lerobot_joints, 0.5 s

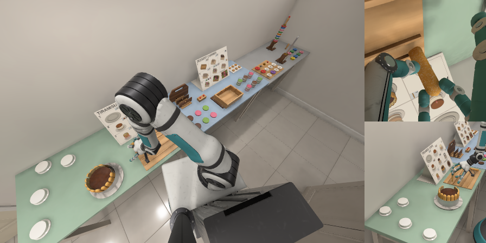R joints -47 41 135 0 -42 0, 407 373 87, 49 52 -70, 48 51 72, 40, tips 0 -26 145, 94 -30 143, 19 22 146, -19 22 146, -93 -30 143. Torso joints 756. Base. Camera 8 168 888, 51 -17 -84, -31 -95 0
{"j1.pos": -47.0, "j2.pos": 40.9, "j3.pos": 135.1, "j4.pos": 0.0, "j5.pos": -42.0, "j6.pos": 0.2, "grip.pos": 25, "thumb_x.pos": 0.0, "thumb_y.pos": -26.2, "thumb_z.pos": 144.8, "index_x.pos": 93.6, "index_y.pos": -30.2, "index_z.pos": 143.1, "middle_x.pos": 18.8, "middle_y.pos": 22.2, "middle_z.pos": 145.6, "ring_x.pos": -18.6, "ring_y.pos": 22.0, "ring_z.pos": 145.6, "little_x.pos": -93.3, "little_y.pos": -30.4, "little_z.pos": 143.3, "t1.pos": 755.5, "forward.pos": 0.0, "left.pos": 0.0, "turn_left.pos": 0.0}

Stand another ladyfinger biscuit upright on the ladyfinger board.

{"j1.pos": -47.5, "j2.pos": 43.4, "j3.pos": 134.4, "j4.pos": -0.2, "j5.pos": -46.2, "j6.pos": 0.3, "grip.pos": 23, "thumb_x.pos": 0.0, "thumb_y.pos": -26.5, "thumb_z.pos": 144.8, "index_x.pos": 93.7, "index_y.pos": -30.6, "index_z.pos": 142.7, "middle_x.pos": 15.8, "middle_y.pos": 21.8, "middle_z.pos": 144.9, "ring_x.pos": -15.6, "ring_y.pos": 21.8, "ring_z.pos": 144.7, "little_x.pos": -93.6, "little_y.pos": -30.2, "little_z.pos": 142.9, "t1.pos": 755.6, "forward.pos": -0.1, "left.pos": 0.0, "turn_left.pos": 0.0}
